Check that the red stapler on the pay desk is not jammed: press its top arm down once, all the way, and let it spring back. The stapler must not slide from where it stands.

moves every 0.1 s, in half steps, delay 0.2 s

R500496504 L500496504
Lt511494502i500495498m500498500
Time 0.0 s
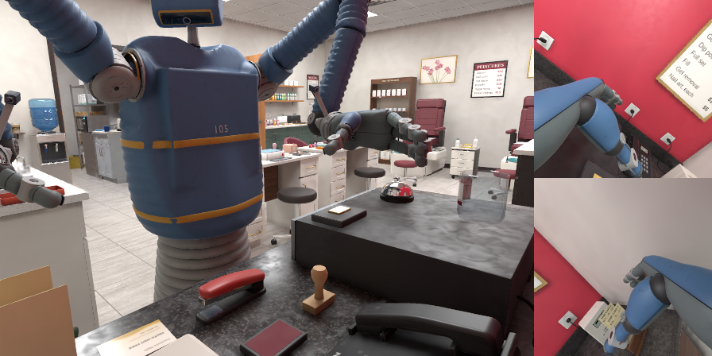C512 R408526354583530452453490412154t526483696i537667699m507668700r478668694e376413400 L557518437476526406404511527154t526517696i537333699m507332700r478331694e568413540

Lt559458501i503476489m500486498r499494498
L501498503t592411480i506455473m500464493r498481493
Lt581371447i509446461m501446481r494454477
L501498503t518363425i507463470m501442468r494454474
Lt472401441m501468478r494462473
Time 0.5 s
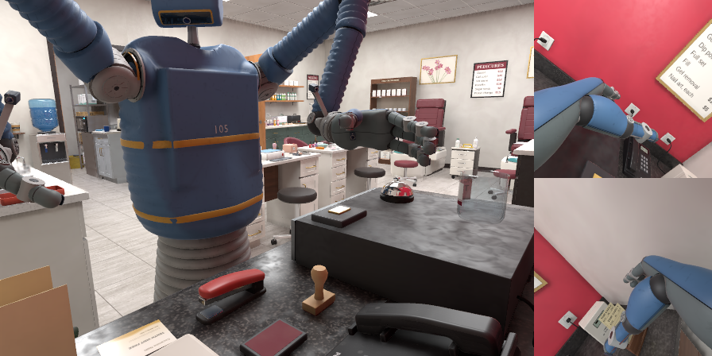C512 R408526355583530452453490412154t526483696i537667699m507668700r478668694e376413400 L557518437477526406404511527114t621435678i542294678m507295692r475309686e568413540

Lt470453472i501492491m500484485r497486487
Lt486489494i499497497
Lt497513511i489532525m499534522r501518514
Lt488535519i485588541m499619526r504581531
Lt471556517i488629533m502660472r509643496
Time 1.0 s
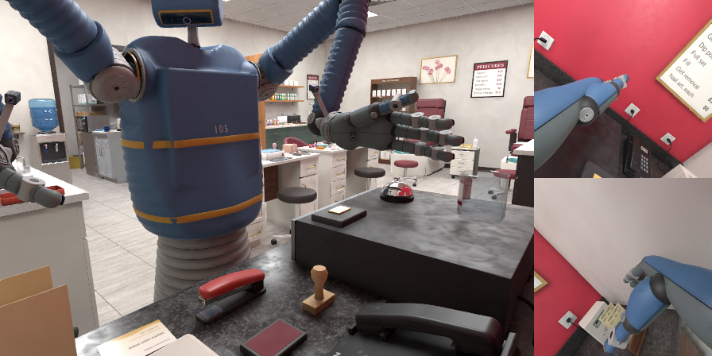C512 R408526354583530452453490412154t526483696i537667699m507668700r478668694e376413400 L557518437476526406404511527041t598342625i543283668m508267673r470278664e568413540

Lt452568500i496602512m504621432r510635435
Lt455556492i501556496m504551436r507576418
Lt470535489i501517497r503518448
Li500504499m500503489
Lt496503497m500501492r500500495
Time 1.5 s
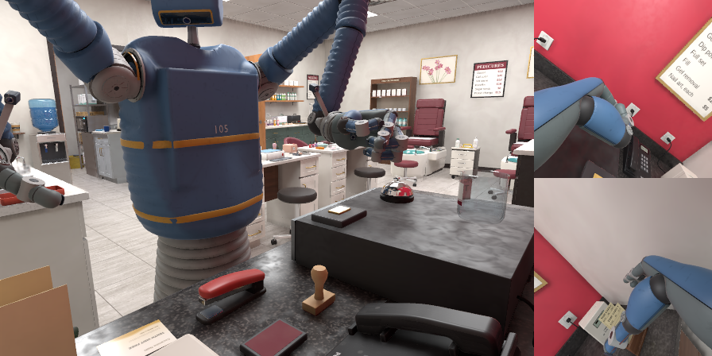C512 R408526354583530452453490412154t526483696i537667699m507668700r478668694e376413400 L557518437476527407404511527000t543425634i531414701m511429628r481436611e568413540

L487500494500502496500t497502498i501508498m500500494
L464504482503506488500
L434508463508512476500
L406510446511516467500
L388512434514518462500e395488408
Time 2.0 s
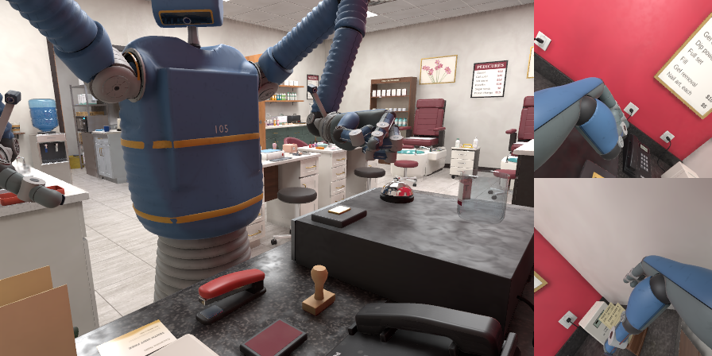C512 R408525355582530452453490412154t526483696i537667699m507668700r478668694e376413400 L553519434475529408406515530000t537429629i532423699m511430620r481436607e565413536

L379514429517520458500i500501500e380484408
L377518430517520458500e373486413
L377520430518522457500e400496433
L377522430517522458500e444514450
L378522431516522456500e485530467
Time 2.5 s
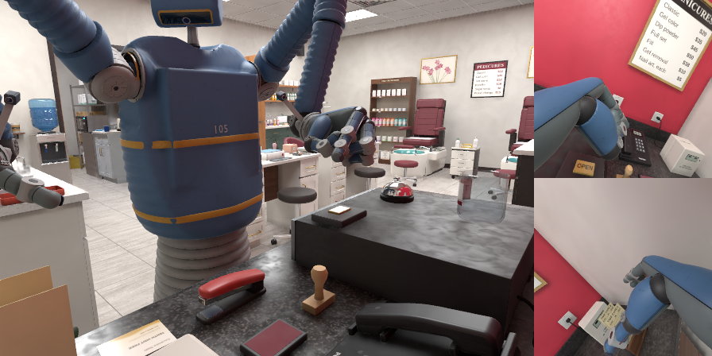C512 R408526354582530452453490412154t526483696i537667699m507668700r478668694e376413400 L530523420473546415418535545000t537430629i532423698m511430620r481436607e544410520

L378526431517522458500e508544472
R501496503 L380530432515524457500e500546467
L380536432517524458500e497552463
L380542432517524458500e498562458
L382550433517524458500e509582456
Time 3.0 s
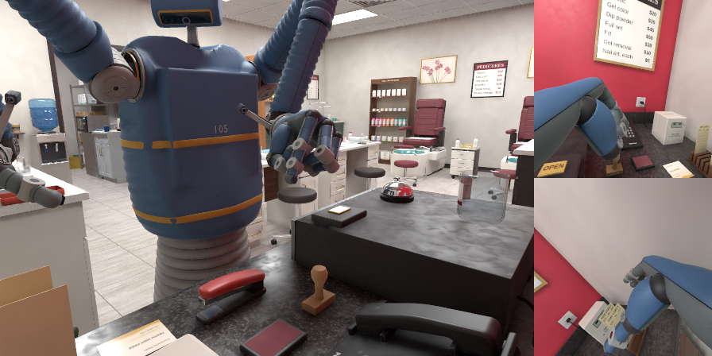C512 R408526354582530452453490412154t526483696i537667699m507668700r478668694e376413400 L507531406478563425438551560000t537430629i532423698m511430620r481436607e540416513

L387560436515524457500e509596451
L393570440514524459500e509610449
L404582447514524459500e509624449
L419584456513522464500e512626455
R500496504 L438580468510518469500e515620465
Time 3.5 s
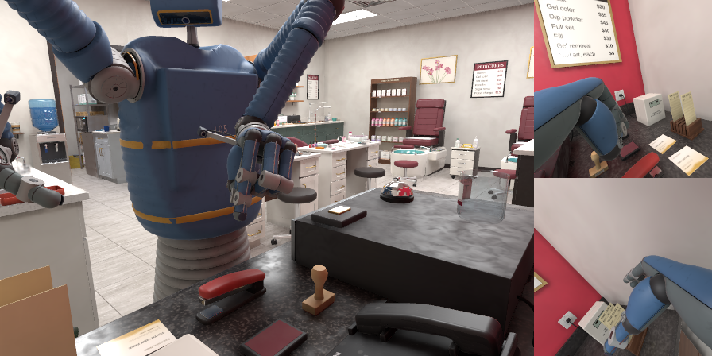C512 R408526354582530452453490412154t526483696i537667699m507668700r478668694e376412401 L485544394488576436465557574000t537430629i532423698m511430620r481436607e540432504

L462560481507512478500e521600478
L481534493
L496512500500504496500
hold
L502498504
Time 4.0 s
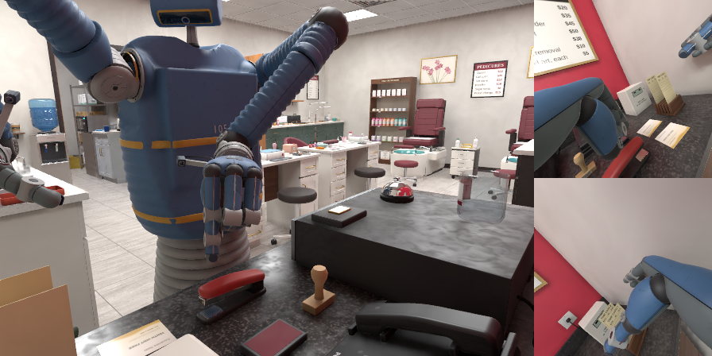C512 R408526354582530452453490412154t526483696i537667699m507668700r478668694e376412400 L477556389496581442480557580000t537430629i532423698m511430620r481436607e542448499

hold
hold
hold
L501494506
hold
hold
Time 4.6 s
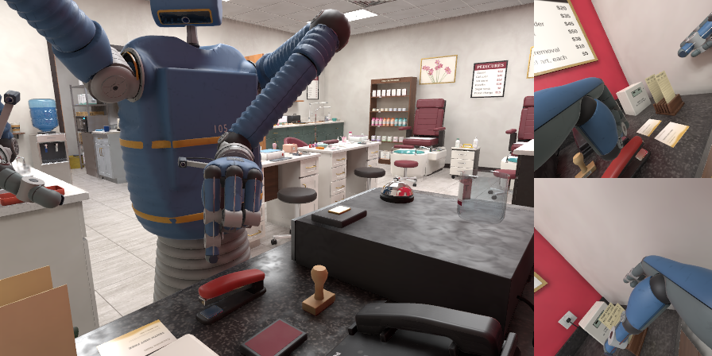C512 R408526354583530452453490412154t526483696i537667699m507668700r478668694e376412400 L477556389495581442480557580000t537430629i532423698m511430620r481436607e543448500

hold
hold
L497518505e508540495
L494540506e524580496
L496558507e536608499
L498558503e537614502
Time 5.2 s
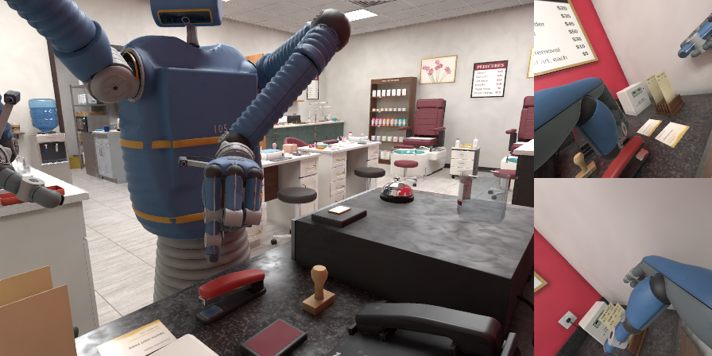C512 R408526354583530452453490412154t526483696i537667699m507668700r478668694e376412400 L477557389495581442480556580000t537430629i532423698m511430620r481436607e544451500

L499552502
L497546501
L493540503
L495536504
L497538505
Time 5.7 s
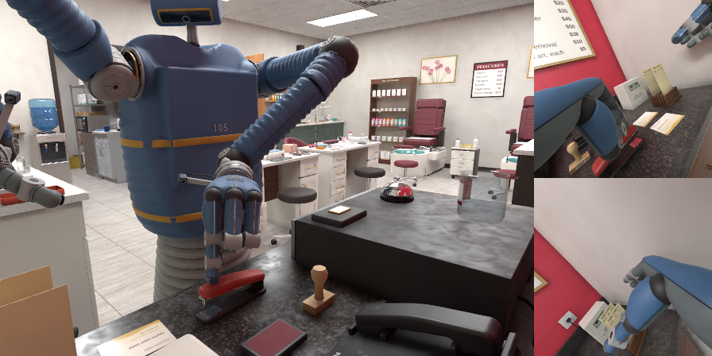C512 R408526354582530452453490412154t526483696i537667699m507668700r478668694e375413400 L476568389496581441480557580000t537430629i532423698m511430620r481436607e549467500

L499540506i500501500
L500538504i500502499
L501534506
L502532504
hold
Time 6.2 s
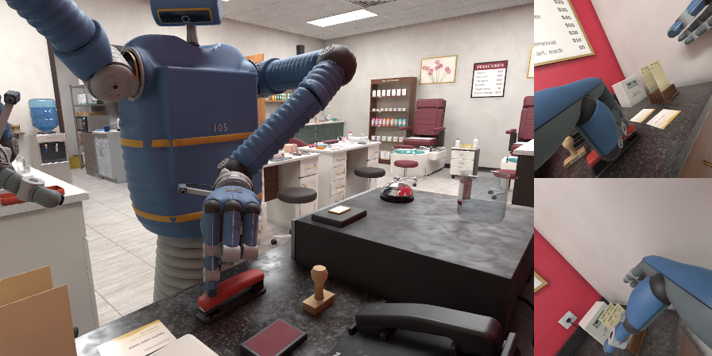C512 R408525355583530452453490412154t526483696i537667699m507668700r478668694e375413400 L476572389495580440480558579000t537429629i531419700m511430620r481436607e548471499

hold
L503516502i501507498
L503500502
L503484502i501508498e503486502
Re505502503 L505466503i501508497e505474503
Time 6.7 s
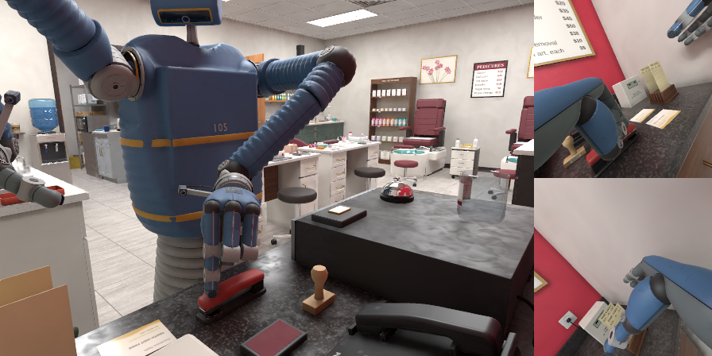C512 R408526354583530452453490412154t526483696i537667699m507668700r478668694e375413400 L476572390495580440480558579000t537429629i531419700m511430620r481436607e548471499

L506448506i502509497
L504434509
L501414510
L500390512i500502499
L501372522i499499500e515404526
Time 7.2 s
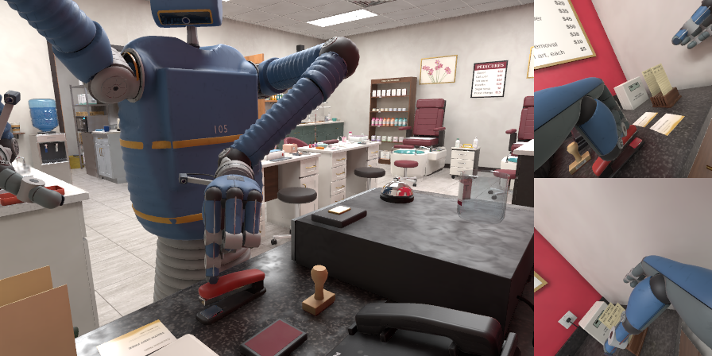C512 R408526354583530452453490412154t526483696i537667699m507668700r478668694e376412401 L477563390495581441480557580000t537430629i533425698m511430620r481436607e550463501

L503360533i499498501e518396535
L504356550e523392545
L505358560e523392550
L505378564
L503400559
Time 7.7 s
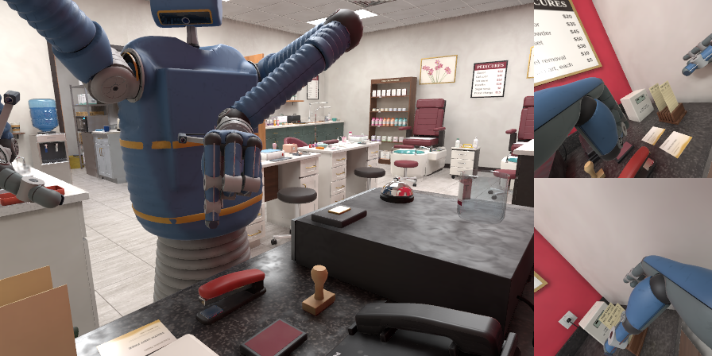C512 R408526354583530452453490412154t526483696i537667699m507668700r478668694e376413400 L477537396495581441480557580000t537429629i532423698m511430620r481436607e554442508

L504436543
hold
hold
hold
L500496504
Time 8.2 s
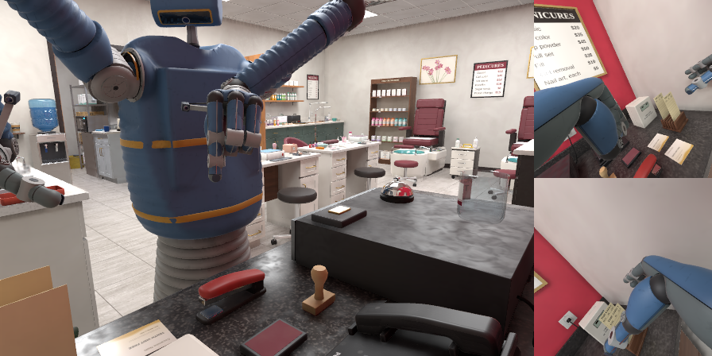C512 R408526354583530452453490412154t526483696i537667699m507668700r478668694e376413400 L478525403495581442480557580000t537429629i532423698m511430620r481436607e557431515

hold
hold
hold
L500496504
hold
hold
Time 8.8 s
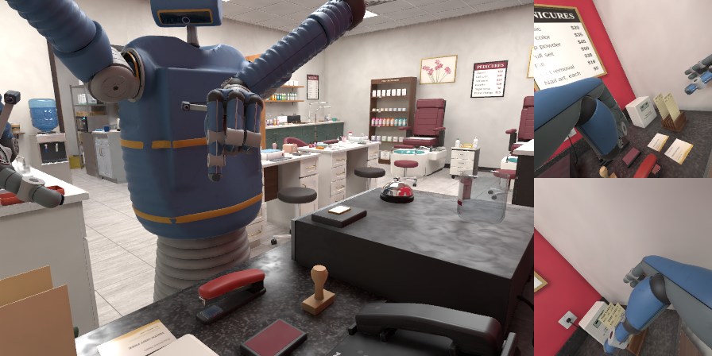C512 R408526354583530452453490412154t526483696i537667699m507668700r478668694e376412400 L478525404495581442480557580000t537429629i532423698m511430620r481436607e557431515

Lt500500504i499495502m500500501
Lt499503528i498473506m499498518r500501508
Lt495530560i498444506m497479552r499496540
Lt490565564i504433502m496432573r497454579
Lt492581538i505441496m497411558r497411576
Lt496554511i507465495m499427526r498411544
Lt499527498i504478495m501468504r500439508
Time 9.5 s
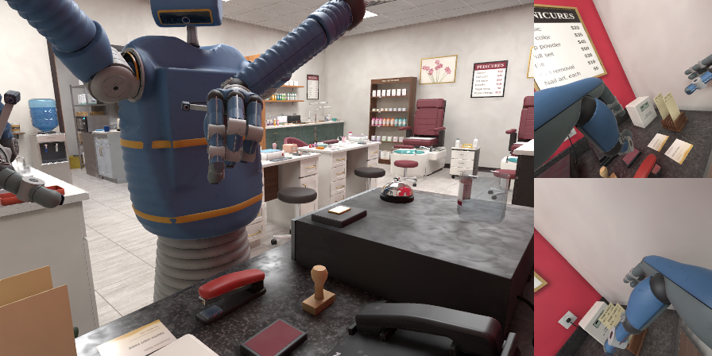C512 R408526354583530452453490412154t526483696i537667699m507668700r478668694e376413400 L478525404495581441480557580100t528488700i533354704m506370697r478395686e557431515

Lt499511498m501487499r500475498
Lt499507498r500488498
Lt500504499m500495499
hold
hold
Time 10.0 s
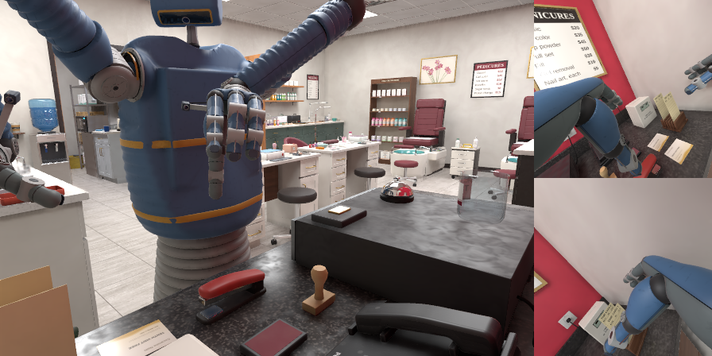C512 R408526354583530452453490412154t526483696i537667699m507668700r478668694e376413400 L478525404495581442480557580154t526518696i537334699m507333700r478332694e557431515

hold
hold
hold
hold
hold
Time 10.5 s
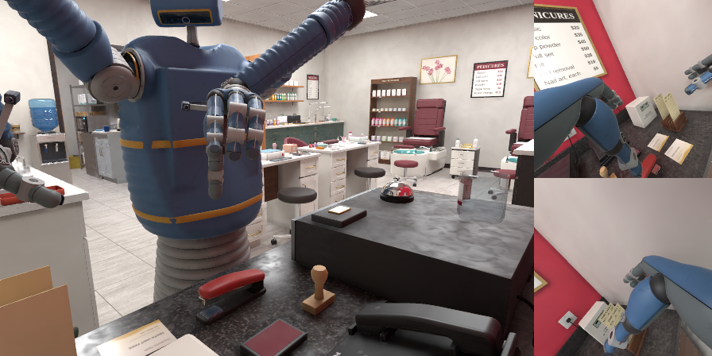C512 R408526354583530452453490412154t526483696i537667699m507668700r478668694e376413400 L478525404495581442480557580154t527518696i537334699m507332700r478332694e557431515

hold
hold
hold
hold
hold
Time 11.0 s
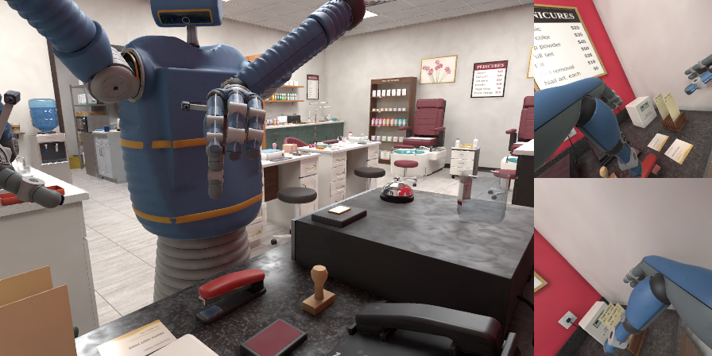C512 R408526354583530452453490412154t526483696i537667699m507668700r478668694e376413400 L478525404495581442480557580154t527518696i537334699m507332700r478332694e557431515

done
